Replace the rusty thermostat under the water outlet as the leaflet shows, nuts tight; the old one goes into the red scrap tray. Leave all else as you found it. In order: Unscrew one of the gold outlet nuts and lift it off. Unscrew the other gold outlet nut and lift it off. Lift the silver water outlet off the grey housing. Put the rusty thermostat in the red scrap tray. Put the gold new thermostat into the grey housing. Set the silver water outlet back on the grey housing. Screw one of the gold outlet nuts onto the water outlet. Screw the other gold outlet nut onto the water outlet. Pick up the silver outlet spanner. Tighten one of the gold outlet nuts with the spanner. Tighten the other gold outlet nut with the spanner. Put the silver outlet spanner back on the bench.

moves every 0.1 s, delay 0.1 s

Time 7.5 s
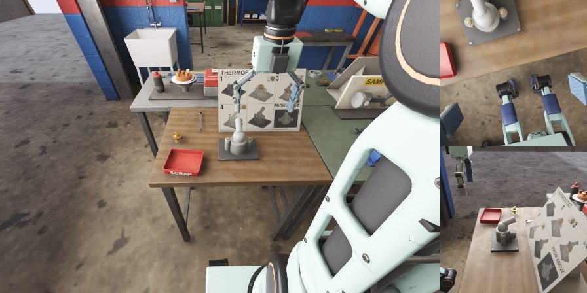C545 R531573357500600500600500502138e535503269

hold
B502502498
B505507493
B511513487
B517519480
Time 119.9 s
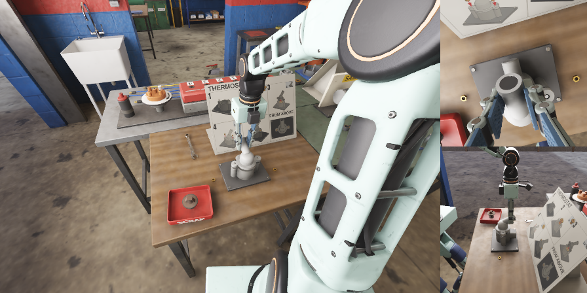C545 R522618368500600500596500528027e542510291

hold
hold
R500500500
R500500500500500500520
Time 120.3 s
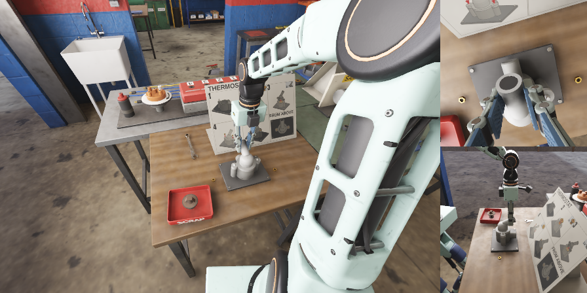C545 R522619368500600500596500528027e542510291

hold
hold
hold
hold
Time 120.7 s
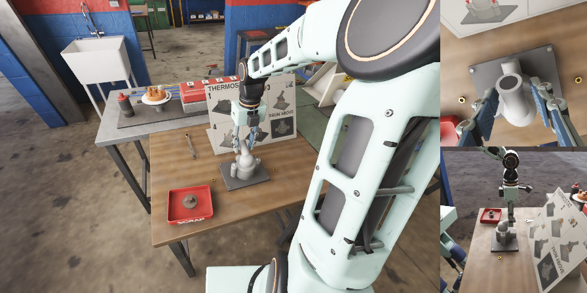C545 R522619368500600500596500528048e542510291

hold
R500499500
R500492500
R500484501
R500476500
R502471500500501500474
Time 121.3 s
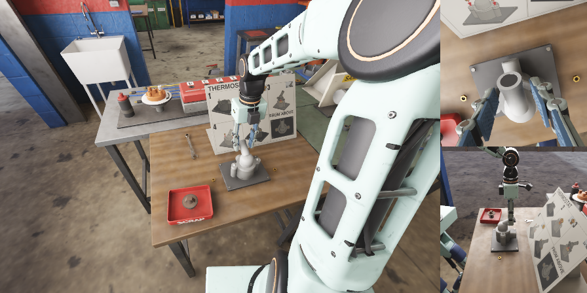C545 R522612368500600500596500528048e541509288

R512468499499505500500
R526469499499508500500
R542478498500509500500
R551491496500509500500
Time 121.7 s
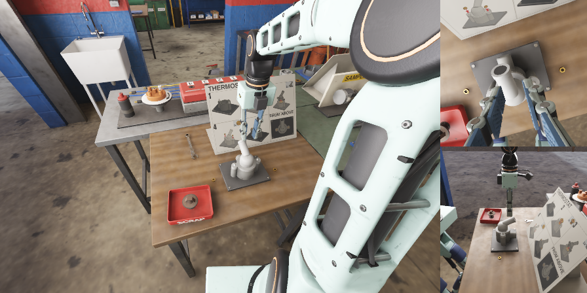C545 R530600367500600500598500520022e541507283

R553509496500510500500
R548525497499511500500
R536540498499511499500
R524550499500511499500
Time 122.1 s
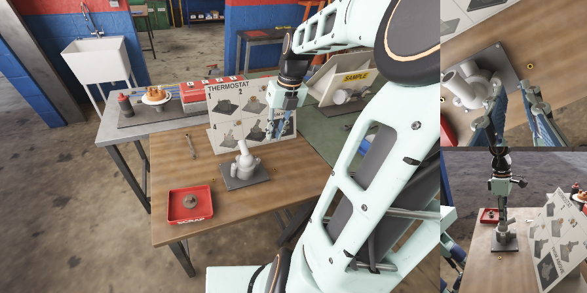C545 R553609366499600500600501503022e546508285

R513554498500510499500
R507551499501508499500e513510519
R503539500501506499500
R501525499500504500500
